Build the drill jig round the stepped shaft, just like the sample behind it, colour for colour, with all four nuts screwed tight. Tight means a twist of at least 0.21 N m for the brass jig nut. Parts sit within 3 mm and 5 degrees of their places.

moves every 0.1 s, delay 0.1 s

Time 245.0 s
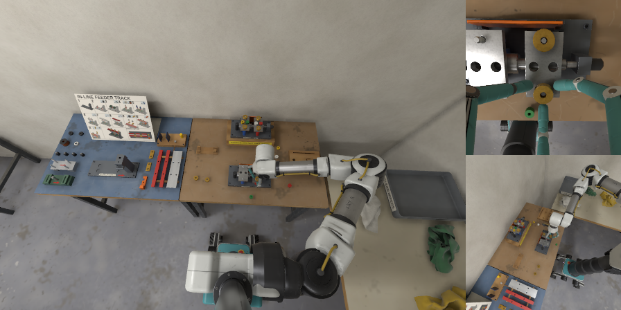C563 R538767351500600500584500446030t500479699i519511699m482511700e615660316

R499499499500501500500t500505500i497498500
Rt500502500m503498499
R499499499500502500500t500506498i492496498m509494497
R499499499500505500500t500510496i487493495m514491494
R499499499500511500500t500510496
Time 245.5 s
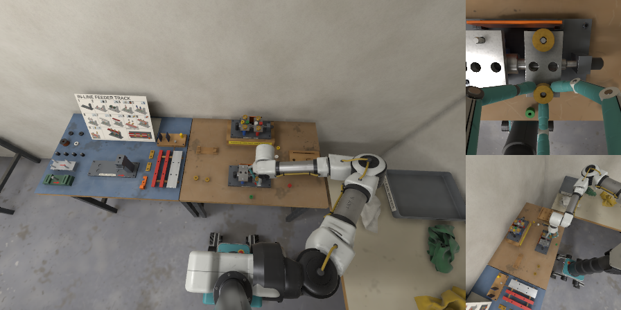C563 R538767350500600500583500444023t500482699i516509699m485509699e616660316

R499499499500524499500m513492495
R499498499500539499500t500510497i487493495m514491495
R499498499500554500500t500511497
R499499500501564500500e504510495
R499499499501569500500i486494495
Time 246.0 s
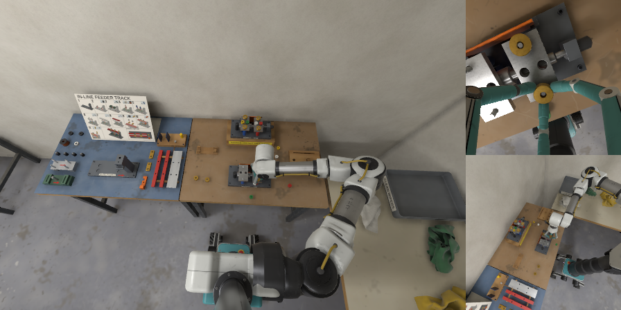C563 R538767350500600500538500407022t500482699i516508699m485509699e616664314

R499498499500571500500
R499499499500572500500i485492495m515490494
R500499499500572500500t500513496i483491494m517488493e504512494
R499499499500572500500t500511497i485493495m515490494
R499499499500572500500t500513496i483491494m517488493
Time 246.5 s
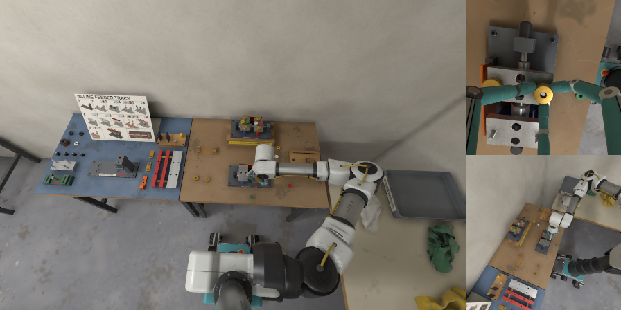C563 R538767350500600500437500422022t500483699i515509699m485509699e617669313

R499499499500572500500t500515495i481490493m520487492
R499499499500572500500t500513496i483491494m517489493e503512494
R499498499500572500500t500511497i485493495m515490494
R499498499500572500500t500513496i483491494m517488493
R499499499500572500500t500515495i481490492m520487491
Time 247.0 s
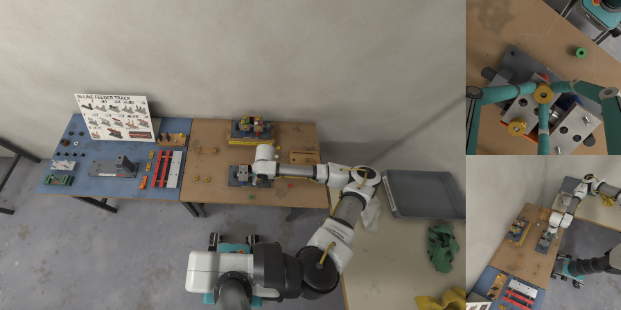C563 R538767350500600500402500518022t500483699i515509699m485509699e618675310

R499499499500572500500t500513496i483491494m518488493e501512494
R499499499500572500500t500515495i481490492m520487491
R499498499500572500500t500513496i483491493m517488493
R499499499500572500500t500511497i485493495m515490494
R499499499500572500500e501513494
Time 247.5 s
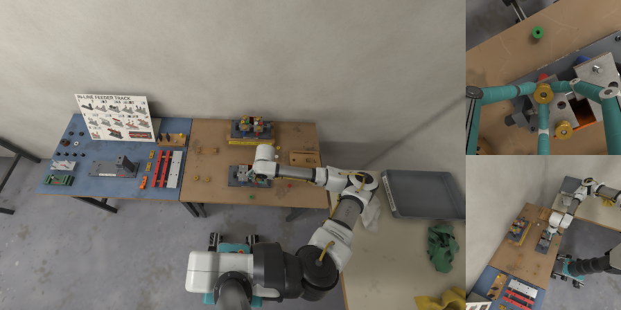C563 R538767351500600500468500595022t500483698i515509699m485509699e618681308

R499498499500572500500t500510497i486493495m514490495
R499499499500572500500t500512496i484492494m516489494
R499499499500572500500t500514495i482491492m518488492
R499499499500572499500t500512496i484492494m516489493e499514493
R499499499500572499500t500514495i482491493m518488492
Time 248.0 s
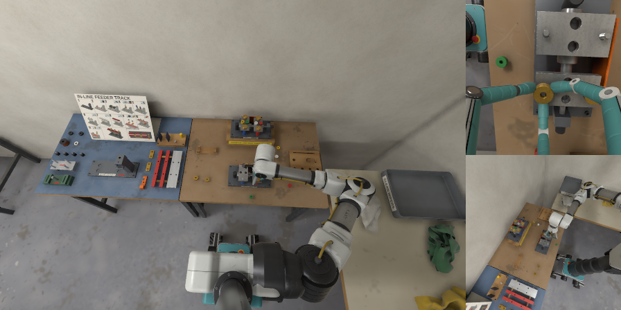C563 R538767351500600500568500573022t500483698i515509698m485509699e617687306

R499498499500568499500t500516495i480489492m520487491
R499498499501548500500
R499499499501525500500
Rt500510497i486494495m513491495
hold
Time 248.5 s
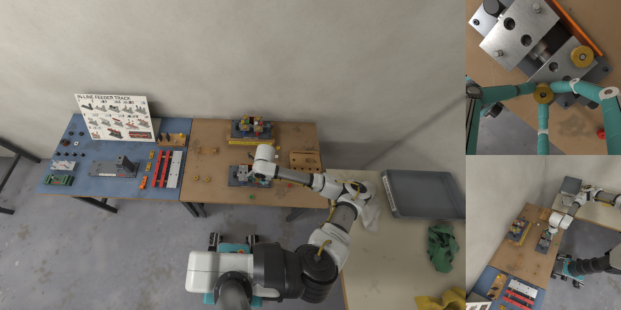C563 R538767351500600500598500518022t500482698i515508698m485509699e616692304

hold
R499498499500497500500t500508498i490495497m511493496
R499498499500492500500t500503499i497498499m504498499
R499498499500478500500t500499500i501500500m500501500e503492502
R499499499500462500500t500499500i501500500m499501500
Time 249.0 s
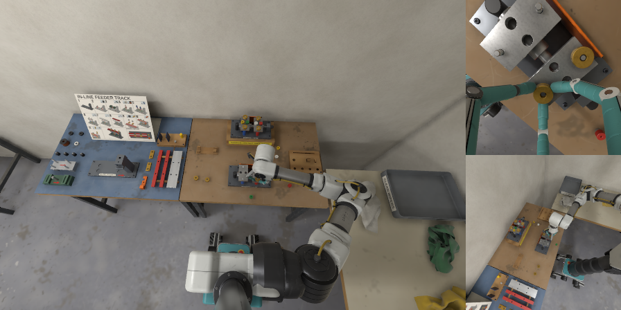C563 R538767351500600500596500527024t500481699i516510699m484509699e616691304

R499499499500446500500t500498500i502500500m499501500
R499499499500436500500t500498500i502501500m498501500e504484505
R499499499500430500500t500498500i502501500
R499499499500428500500m497502500
R499499499500428500500t500499500i502501500e503483505
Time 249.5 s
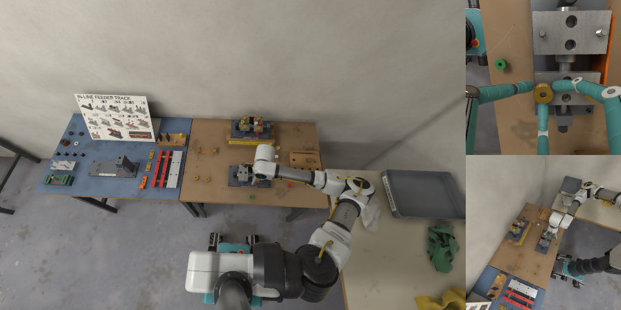C563 R538767351500600500537500593031t500478699i519511699m481511699e618685306

R499499499500428500500t500499500
R499498499500428500500t500498501
R499499499500428499500
R499499499500427499500e501484506
R499499499500427500500i501500501
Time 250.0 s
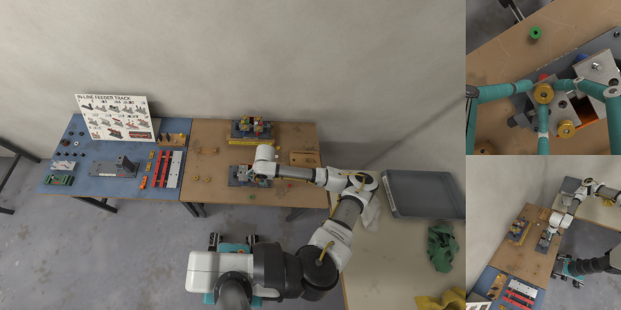C563 R538767351500600500436500577034t500476700i520512699m480512699e618679309

R499498500500427500500
R499499499500428500500
R499499499500428499500e500485505
R499499499500428499500
R498498499500428500500
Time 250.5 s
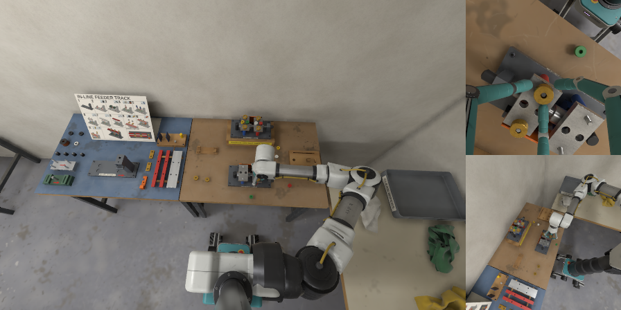C563 R538767351500600500402500479035t500476700i521512700m480512699e617672312

R499498499500428500500
R499499499500428500500e499486504
R499499499500427499500
R498499500500427499500
R499499499500427500500
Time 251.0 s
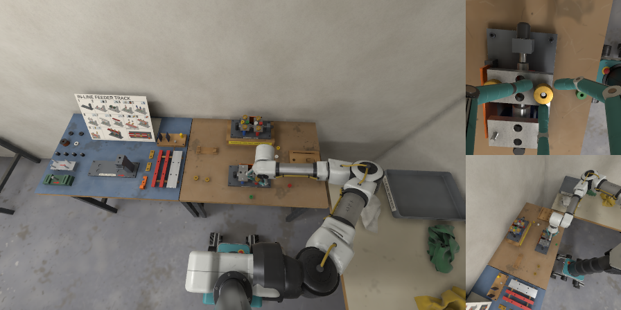C563 R538767351500600500472500404035t500476700i521512700m480512699e617667314

R499499499500428500500e501486502
R500499499500428500500
R499498499500428500500
R499499499500432500500
R499499499500451500500
